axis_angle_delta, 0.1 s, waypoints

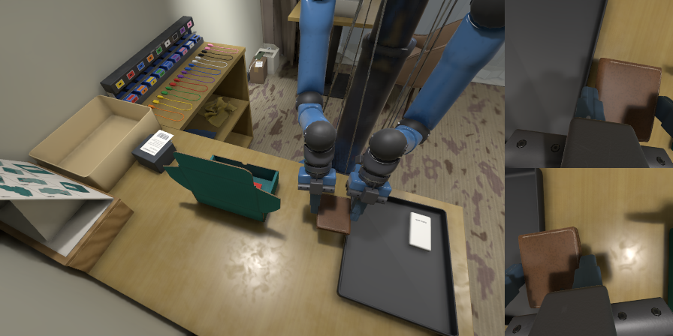R 550 48 911, 35 24 -91, 38 -92 -9, 0. L 511 151 910, 41 5 -91, 31 -95 9, 0. Base. Camera 874 109 1543, -45 -38 -81, -56 82 -8

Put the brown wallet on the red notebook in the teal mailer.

right position: 0.5 -6.7 1.2; rotation: 0.17 0.29 0.94 0.3
left position: 0.9 -6.7 1.2; rotation: -0.42 -0.10 -0.90 1.1; gripper: 0.0
base: 0.0 0.1 0.0
